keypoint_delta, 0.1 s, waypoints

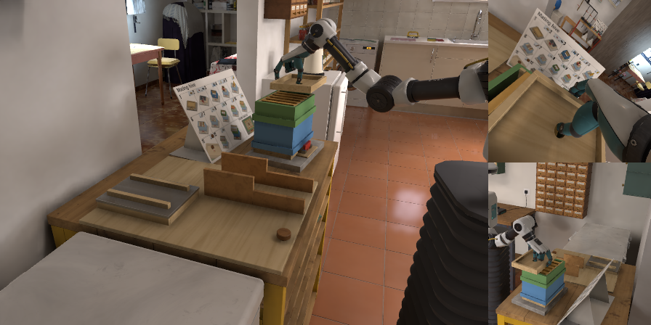R 171 306 1398, -5 100 0, -90 -4 43, 58, tips 16 11 125, 24 83 126, 6 83 125, -10 43 56, -22 42 51. Base. Camera 572, 1 42 91, 100 -1 0

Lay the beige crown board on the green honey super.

R489507498487500505514501496t502525496i498488499m500488498r501499501l500500500 B500500499
